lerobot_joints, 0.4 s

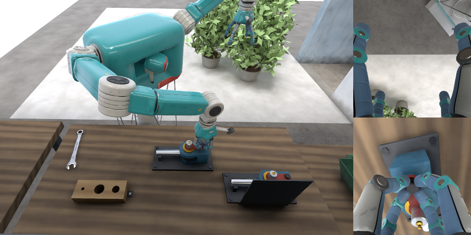R joints 96 31 -94 80 103 -72 166, 498 -74 105, 0 0 -100, -21 -98 0, 13, tips 0 -13 122, 13 0 123, 0 13 122, -13 0 123. L joints 143 100 -114 121 -57 98 -46, 309 372 349, 0 0 -100, 0 -100 0, 126, tips 0 73 123, 73 0 123, 0 -73 123, -73 0 123. Torso joints 462. Base. Camera 758 -487 727, -50 50 -70, 70 72 1
{"right_j1.pos": 96.3, "right_j2.pos": 31.2, "right_j3.pos": -94.1, "right_j4.pos": 79.8, "right_j5.pos": 103.0, "right_j6.pos": -72.5, "right_j7.pos": 166.4, "right_grip.pos": 10, "right_thumb_x.pos": 0.0, "right_thumb_y.pos": -13.0, "right_thumb_z.pos": 122.4, "right_index_x.pos": 13.2, "right_index_y.pos": 0.0, "right_index_z.pos": 122.5, "right_middle_x.pos": 0.0, "right_middle_y.pos": 13.4, "right_middle_z.pos": 122.4, "right_ring_x.pos": -12.5, "right_ring_y.pos": 0.0, "right_ring_z.pos": 122.5, "left_j1.pos": 143.0, "left_j2.pos": 100.0, "left_j3.pos": -114.5, "left_j4.pos": 121.3, "left_j5.pos": -56.9, "left_j6.pos": 98.2, "left_j7.pos": -45.9, "left_grip.pos": 100, "left_thumb_x.pos": 0.0, "left_thumb_y.pos": 72.7, "left_thumb_z.pos": 123.1, "left_index_x.pos": 72.8, "left_index_y.pos": 0.0, "left_index_z.pos": 123.1, "left_middle_x.pos": 0.0, "left_middle_y.pos": -72.8, "left_middle_z.pos": 123.1, "left_ring_x.pos": -72.8, "left_ring_y.pos": 0.0, "left_ring_z.pos": 123.1, "t1.pos": 461.8, "forward.pos": 0.0, "left.pos": 0.0, "turn_left.pos": 0.0}

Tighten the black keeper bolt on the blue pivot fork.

{"right_j1.pos": 96.4, "right_j2.pos": 31.4, "right_j3.pos": -93.5, "right_j4.pos": 79.9, "right_j5.pos": 103.0, "right_j6.pos": -73.1, "right_j7.pos": 162.6, "right_grip.pos": 15, "right_thumb_x.pos": 0.0, "right_thumb_y.pos": -16.8, "right_thumb_z.pos": 122.9, "right_index_x.pos": 16.9, "right_index_y.pos": 0.0, "right_index_z.pos": 123.0, "right_middle_x.pos": 0.0, "right_middle_y.pos": 17.3, "right_middle_z.pos": 122.8, "right_ring_x.pos": -16.5, "right_ring_y.pos": 0.0, "right_ring_z.pos": 123.0, "left_j1.pos": 143.1, "left_j2.pos": 100.0, "left_j3.pos": -114.5, "left_j4.pos": 121.3, "left_j5.pos": -56.9, "left_j6.pos": 98.2, "left_j7.pos": -45.8, "left_grip.pos": 100, "left_thumb_x.pos": 0.0, "left_thumb_y.pos": 72.7, "left_thumb_z.pos": 123.1, "left_index_x.pos": 72.8, "left_index_y.pos": 0.0, "left_index_z.pos": 123.1, "left_middle_x.pos": 0.0, "left_middle_y.pos": -72.8, "left_middle_z.pos": 123.1, "left_ring_x.pos": -72.8, "left_ring_y.pos": 0.0, "left_ring_z.pos": 123.1, "t1.pos": 461.9, "forward.pos": 0.0, "left.pos": 0.0, "turn_left.pos": 0.0}
